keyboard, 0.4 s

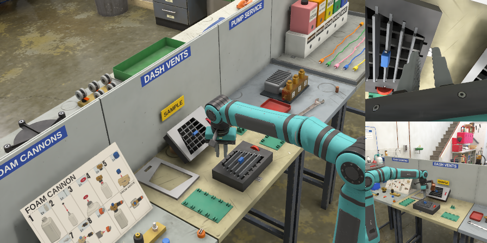R 57 1139 1385, 1 99 11, -99 -1 17, 18. Camera 1234, -5 58 82, 100 8 0

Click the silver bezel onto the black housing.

> a42 f1 w3 i1 q17 j1
